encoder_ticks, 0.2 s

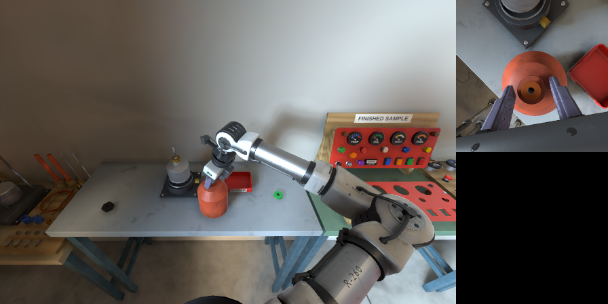R joints 75 91 -81 121 -85 77 0, 689 -48 1002, 23 24 -94, 72 -69 0, 49. Torso joints 674. Base. Camera 254 -17 1477, 76 -15 -63, -20 -98 0
2901,3085,1122,3428,1086,2925,2052,49,674,0,0,2048

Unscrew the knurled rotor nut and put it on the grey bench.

2908,3096,1142,3424,1110,2939,2052,49,674,0,0,2048
